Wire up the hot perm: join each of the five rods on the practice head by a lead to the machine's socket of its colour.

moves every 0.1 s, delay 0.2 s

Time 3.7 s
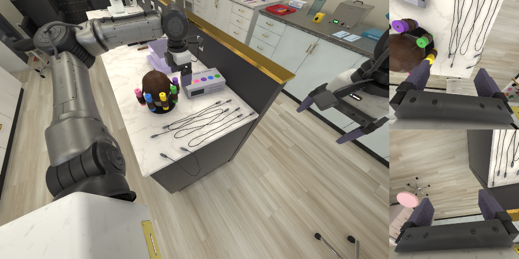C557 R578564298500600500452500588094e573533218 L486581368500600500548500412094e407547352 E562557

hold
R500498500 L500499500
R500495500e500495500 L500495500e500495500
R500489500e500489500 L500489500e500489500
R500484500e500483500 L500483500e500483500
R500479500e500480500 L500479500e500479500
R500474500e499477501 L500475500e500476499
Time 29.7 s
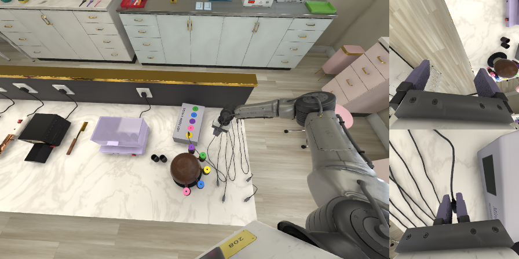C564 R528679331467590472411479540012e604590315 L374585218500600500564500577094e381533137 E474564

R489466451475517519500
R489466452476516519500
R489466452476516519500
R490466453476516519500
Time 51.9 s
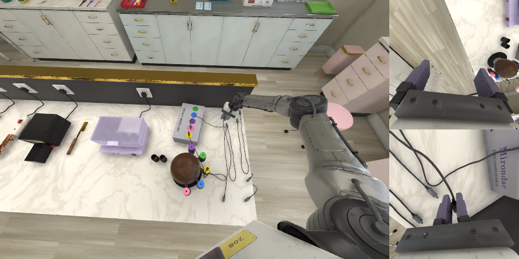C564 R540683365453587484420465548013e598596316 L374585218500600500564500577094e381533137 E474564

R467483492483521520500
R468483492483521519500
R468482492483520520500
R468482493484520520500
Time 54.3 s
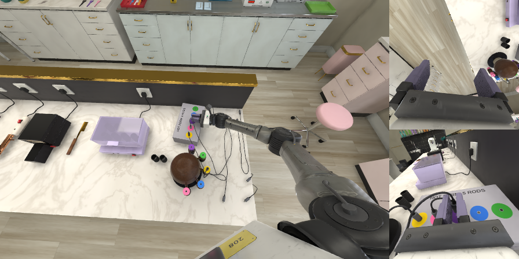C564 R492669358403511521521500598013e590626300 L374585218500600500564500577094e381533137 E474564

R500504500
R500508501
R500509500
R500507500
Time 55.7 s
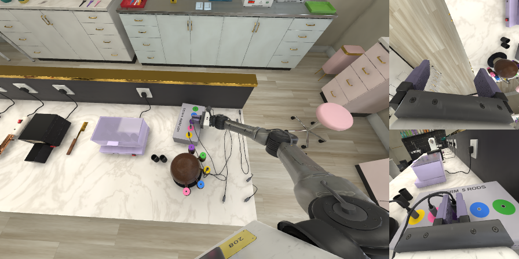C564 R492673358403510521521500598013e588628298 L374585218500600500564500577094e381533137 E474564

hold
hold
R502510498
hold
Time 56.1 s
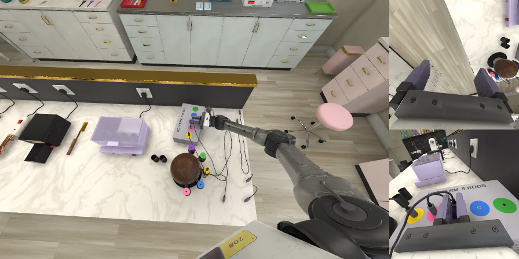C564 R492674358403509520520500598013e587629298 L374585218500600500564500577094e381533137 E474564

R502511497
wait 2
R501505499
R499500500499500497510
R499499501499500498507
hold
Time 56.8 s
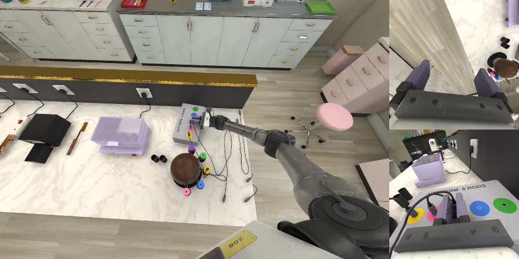C564 R492674358403510521521500598013e587629298 L374585218500600500564500577094e381533136 E474564

hold
hold
hold
hold
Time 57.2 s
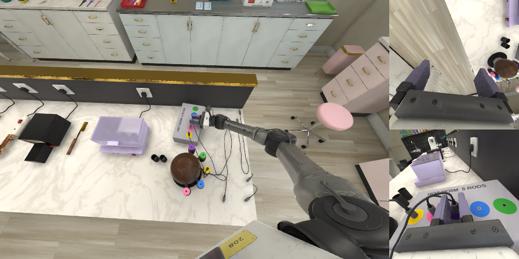C564 R492674358403511520521500598020e587628299 L374585218500600500564500577094e381533137 E474564

R500500500
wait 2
R503500499
R508499498
R516497497501500499500
R523495496502498498500
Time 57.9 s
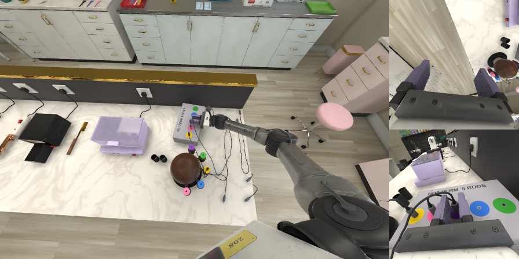C564 R494673357403511521521500598020e589628298 L374585218500600500564500577094e381533137 E474564

R528493495504495495500e526482505
R530494496507491492500
R529497497511486488500
R527502497514481485500
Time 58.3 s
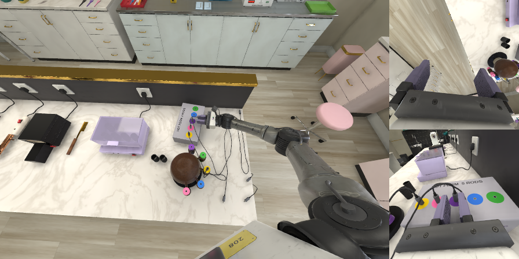C564 R504671356403517515514493599020e599621300 L374585218500600500564500577094e381533137 E474564

R525505499516479483500
R525507500517478482500
R525507500517478481500
R525508500517477481500
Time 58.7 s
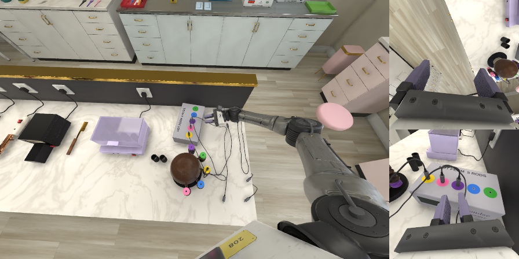C564 R516673355410542491477469592020e602610306 L374585218500600500564500577094e381533137 E474564

R526508501517478481500
R526508501518478481500
R526507501518478481500e499476512
R527507502517478481500
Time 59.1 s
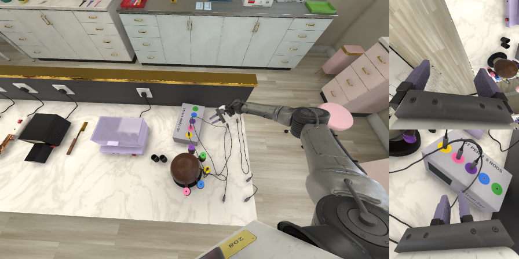C564 R527676355430569479440460569020e603601311 L374585218500600500564500577094e381533137 E474564

R527506503517478481500
R527506503517478481500
R527506503517478481500
R527506504517478481500
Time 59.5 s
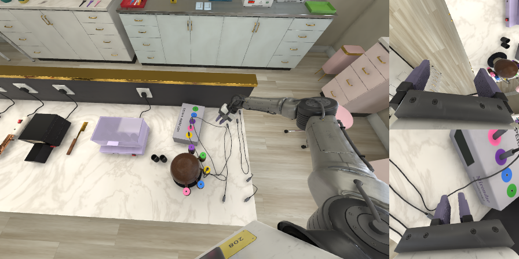C564 R537679356455587480415466540020e603592314 L374585218500600500564500577094e381533137 E474564

R527506504517478481500
R526505505517479482500
R523505505515482485500
R518506504511486488500
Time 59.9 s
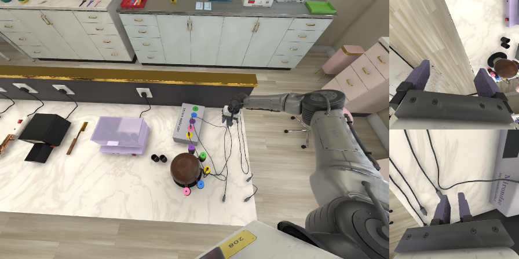C564 R549681357485599494401486505020e604586316 L374585218500600500564500577094e381533137 E474564

R511507502507490491500
R506507501504495495500
R502506500502498498500
R501504500
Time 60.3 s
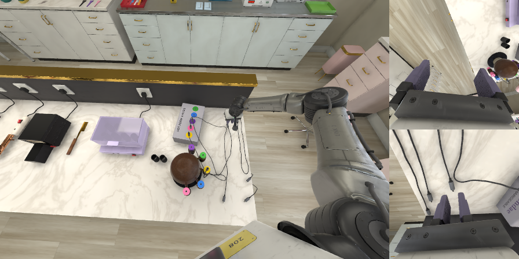C564 R554684359499600505401499488020e603585316 L374585218500600500564500577094e381533137 E474564

R500502500
hold
hold
hold
R500506503
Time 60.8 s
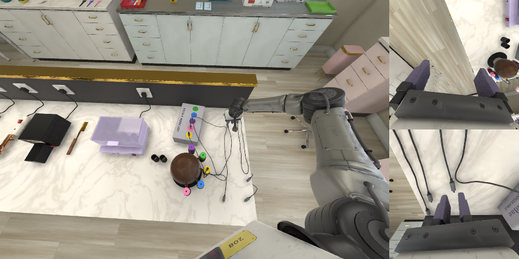C564 R554685358499600505401500488020e603586316 L374585218500600500564500577094e381533137 E474564

R500513506
R500522509
R500527511
R500527510
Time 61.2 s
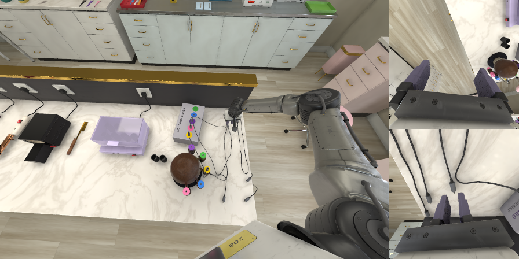C564 R555691361499600505401500488020e600589317 L374585218500600500564500577094e381533137 E474564

R500523506e484514502
R501518502
R501512498
R502507491
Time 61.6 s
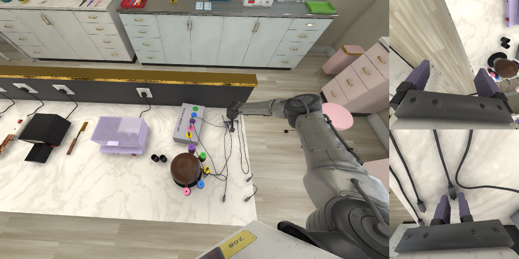C564 R555700364499600505401500488020e593596318 L374585218500600500564500577094e381533137 E474564

R502503486
R502501485
R501500486
R500500490
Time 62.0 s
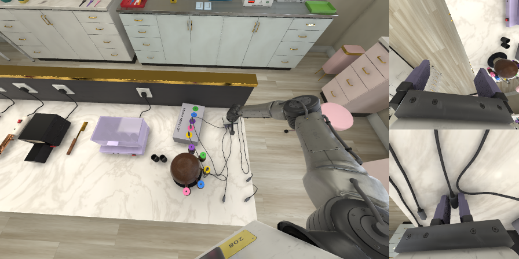C564 R555701359499600505401500488020e595596317 L374585218500600500564500577094e381533137 E474564

R501500495
hold
hold
R500500500500501500480
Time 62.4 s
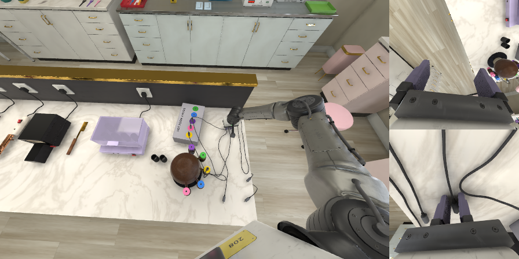C564 R556701356499600505401500488020e597595316 L374585218500600500564500577094e381533137 E474564

hold
hold
hold
hold
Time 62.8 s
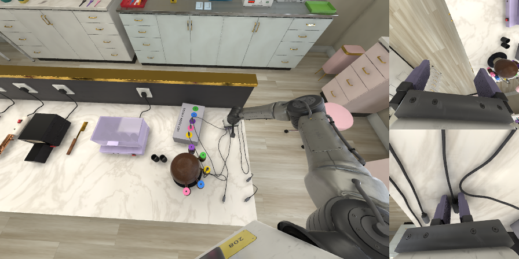C564 R556701356499600505401500489013e597595316 L374585218500600500564500577094e381533137 E474564

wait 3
R500497500
R499492500499500500500
R496484497497501501500
R491477492493503503500
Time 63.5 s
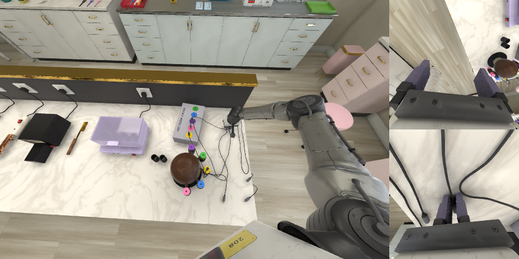C564 R556700356499600505401500489013e597594316 L374585218500600500564500577094e381533137 E474564

R483472486488507505500
R476470479482510507500
R469468473477512509500
R465468470473513511500
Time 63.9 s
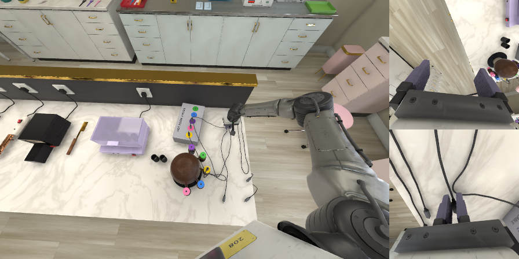C564 R550691352494600493400494496013e600590317 L374585218500600500564500577094e381533137 E474564

R463468469472514512500
R462467468472515512500e497502501
R462467468471515512500
R461466470471515512500
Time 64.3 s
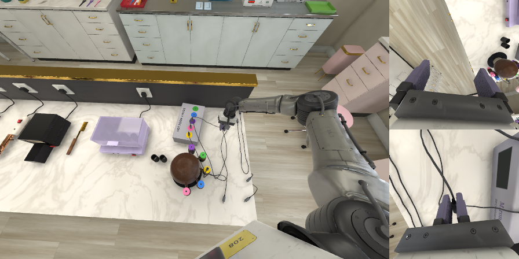C564 R536677340474588460404481520013e600589317 L374585218500600500564500577094e381532137 E474564

R462466470472515512500
R462465470472514511500
R463465471472514511500
R463465473472515512500e501512495
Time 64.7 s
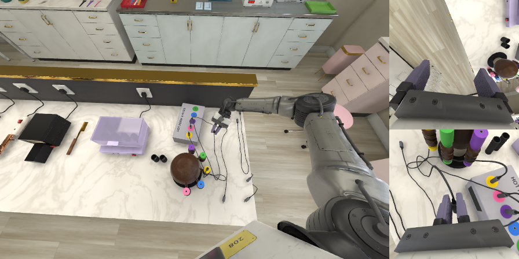C564 R518661325448556436416481551013e600593315 L374585218500600500564500577094e381533137 E474564

R464467473473515512500
R464470474475513511500
R467479476479511508500
R471489479485508506500
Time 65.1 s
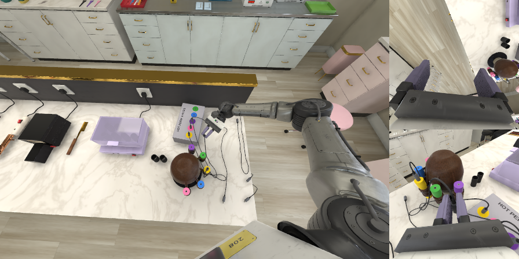C564 R504648316429524433430490571013e600599313 L374585218500600500564500577094e381533137 E474564

R478500483491505504500
R484508487496502502500
R491511493
R495510497e493504501
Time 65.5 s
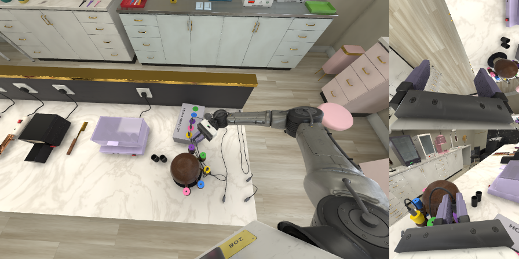C564 R493645308422506438438500578013e597606311 L374585218500600500564500577094e381533137 E474564

R499508499e496502501
R500506500e498501500
hold
hold
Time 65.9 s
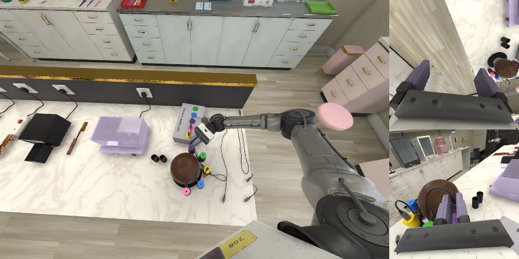C564 R491649306422506438438500578013e595608311 L374585218500600500564500577094e381533137 E474564

hold
R500505500
R499508499
R499508499
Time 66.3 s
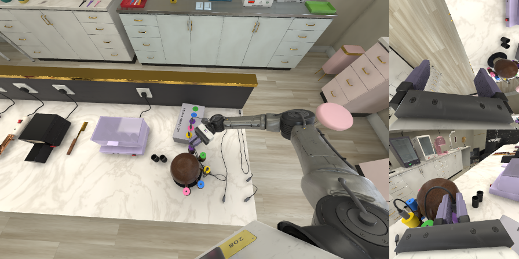C564 R491650306422506438438500578013e595608311 L374585218500600500564500577094e381533137 E474564

R500506499
R501505500
R501505500
hold
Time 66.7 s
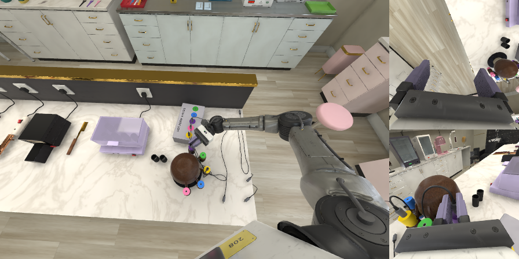C564 R491653306422505438438499578013e594610310 L374585218500600500564500577094e381533137 E474564

hold
R501503499
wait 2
R501505499
R501508499
R501509499
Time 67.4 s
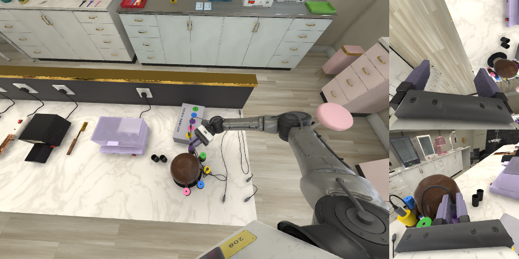C564 R491653306422505438438499578013e594610310 L374585218500600500564500577094e381533137 E474564

R501510499
hold
R501507499
hold
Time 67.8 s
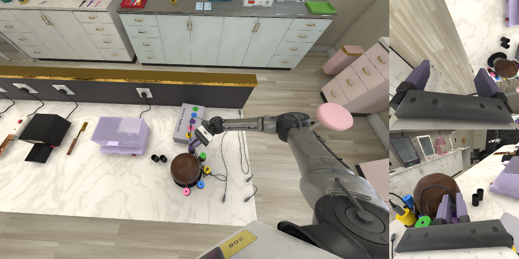C564 R491654306422504438438500578013e593611310 L374585218500600500564500577094e381533137 E474564

hold
R501508499
hold
R501509499
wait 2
R500504499
R499501499501501498510
R499500500501501499507
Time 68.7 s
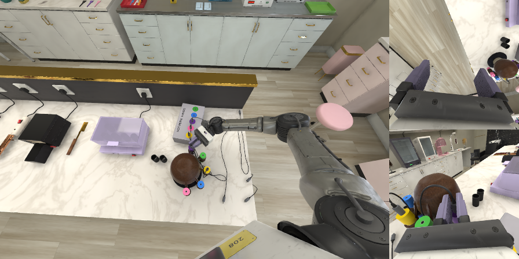C564 R491654306422504438438500578013e593611310 L374585218500600500564500577094e381533137 E474564

hold
hold
hold
hold
hold
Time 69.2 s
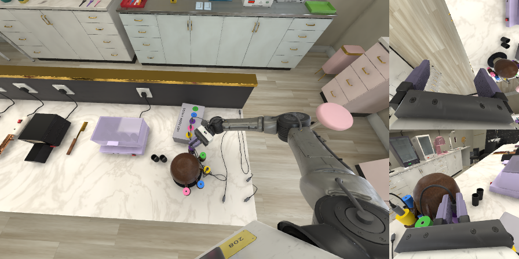C564 R491654306421505438438500579013e593611310 L374585218500600500564500577094e381533137 E474564

hold
hold
hold
R503500502
R507499505
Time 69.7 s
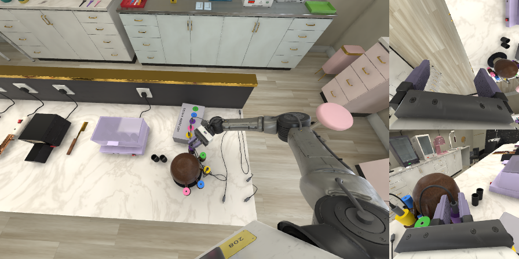C564 R491654306421506438438500579020e593611310 L374585218500600500564500577094e381533137 E474564

R514496510499500499500
R521493514498502498500
R527492515494506495500e523485498
R531494512491509492500
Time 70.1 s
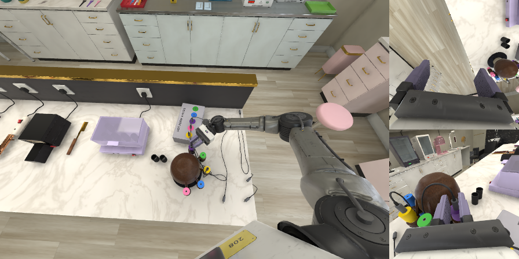C564 R496653310421506439439501579020e597609310 L374585218500600500564500577094e381533137 E474564

R533498508486514487500
R534503503482517484500
R534506499480519483500
R533507497480520482500
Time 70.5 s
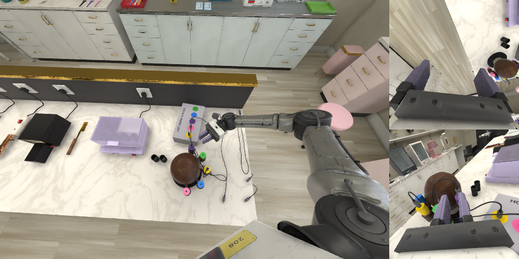C564 R510652313412510454457527587020e611601305 L374585218500600500564500577094e381533137 E474564

R533509495479521482500
R533510492478521482500
R532510490478520482500
R531511488479520483500
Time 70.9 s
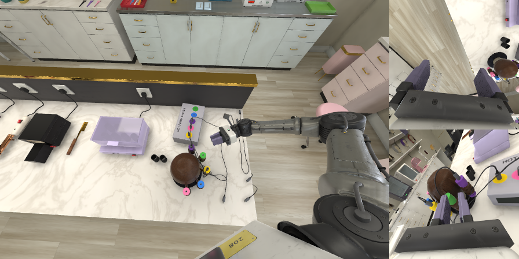C564 R524655311406523477495559580020e626593297 L374585218500600500564500577094e381533137 E474564

R530512487479521483500
R530512484478522482500
R529513482478522482500
R528513481479522483500
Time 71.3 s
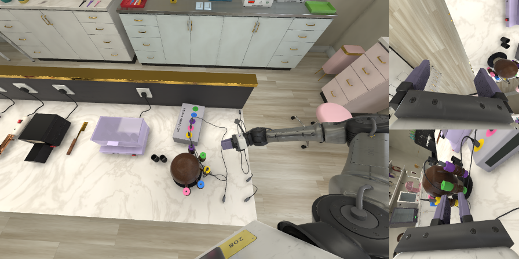C564 R535659306408540493529576558020e635584289 L374585218500600500564500577094e381533137 E474564

R527514479479522483500
R526514478480522482500
R524514478481521483500
R523514478482521483500
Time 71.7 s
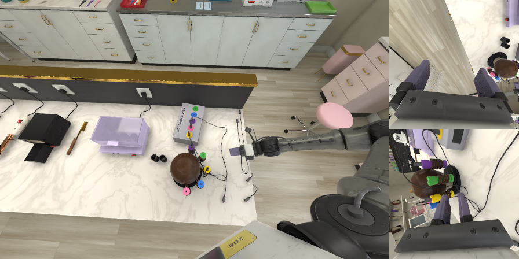C564 R547665298421561505561577518020e640578284 L374585218500600500564500577094e381533137 E474564

R523514478483521483500
R525514476483522482500
R526515475483523481500
R526516475484523480500
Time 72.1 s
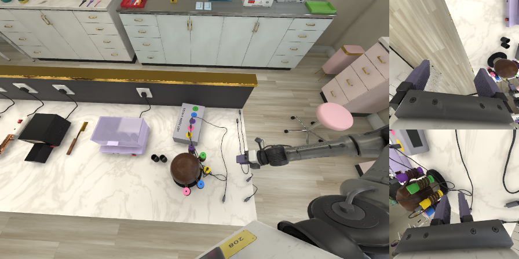C564 R558671287444583508578555472020e643576281 L374585218500600500564500577094e381533137 E474564

R526516475485522479500
R527515475486522479500
R524514478487520481500
R521514482489517483500
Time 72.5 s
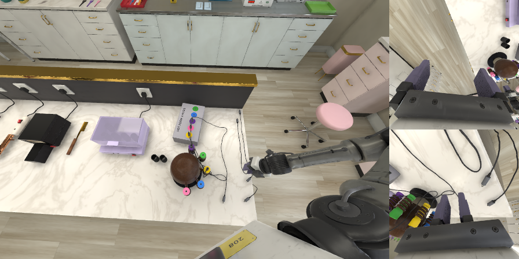C564 R568677278469595503576526441020e642578280 L374585218500600500564500577094e381533137 E474564

R515513487493512488500
R509511492496507492500
R504508496498503496500
R501505499
